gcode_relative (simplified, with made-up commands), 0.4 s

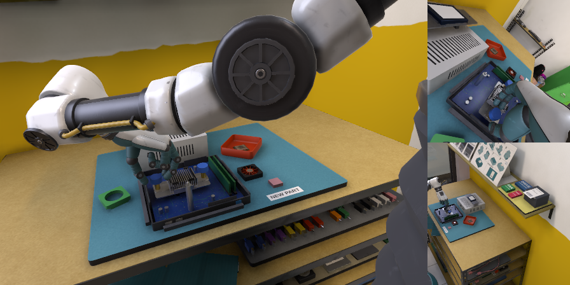R 500 -296 69, 1 0 -100, -73 -68 0, 31, tips 14 23 124, 24 69 125, 7 69 125, -10 42 58, -22 40 53. Base. Camera 234 118 356, 28 -86 -42, -96 -27 -7

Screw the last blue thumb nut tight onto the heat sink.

G91 G1 X0.5 Y0.6 Z-1.1 A-0.1 B0.1 C43.5 S29.6
M100 (ring) 0.1 -1.8 1.7
M100 (little) -0.5 -0.8 2.9
